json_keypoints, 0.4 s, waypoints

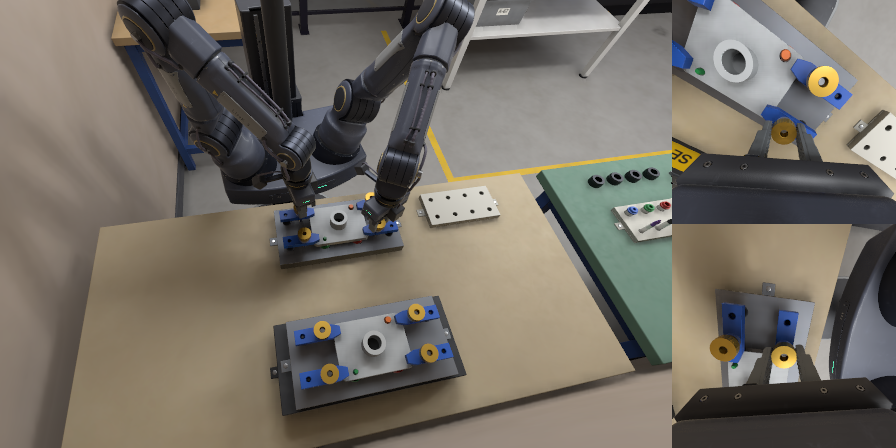R 309 -49 99, 0 0 -100, -100 -7 0, 32. L 417 133 99, 0 0 -100, -35 94 0, 33. Base. Camera 769 -155 833, -45 21 -87, 34 94 6
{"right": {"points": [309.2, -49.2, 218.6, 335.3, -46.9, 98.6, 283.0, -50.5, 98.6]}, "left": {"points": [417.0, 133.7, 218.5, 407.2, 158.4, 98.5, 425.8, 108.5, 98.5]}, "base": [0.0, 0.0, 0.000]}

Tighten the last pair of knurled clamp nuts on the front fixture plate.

{"right": {"points": [308.6, -47.6, 219.0, 341.9, -42.6, 99.0, 275.1, -51.8, 99.0]}, "left": {"points": [417.6, 134.4, 218.5, 403.8, 163.2, 98.5, 430.2, 105.0, 98.5]}, "base": [0.1, -0.1, 0.001]}
